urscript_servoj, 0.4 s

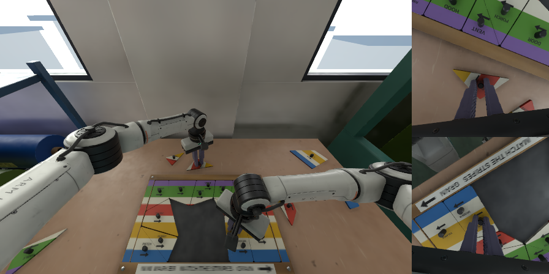R joints 66 33 -93 127 -116 89 133, 289 -93 29, 0 0 -100, 63 78 0, 11. L joints 79 2 -97 47 86 -77 -104, 570 35 22, 0 0 -100, -49 87 0, 17. Torso joints 389. Base. Head 0 42. Camera 154 0 565, 74 0 -67, 0 -100 0
servoj([1.1438, 0.5765, -1.6242, 2.2161, -2.0265, 1.5588, 2.3270]) # right
rq_move(232) # right
servoj([1.3718, 0.0379, -1.6921, 0.8285, 1.5092, -1.3422, -1.8179]) # left
rq_move(222) # left
set_torso([0.389])
set_base([0.000, 0.000, 0.0000])
set_head([0.0012, 0.7327])

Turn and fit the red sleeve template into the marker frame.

rq_move(193) # right
rq_move(254) # left
set_base([0.000, 0.000, 0.0001])
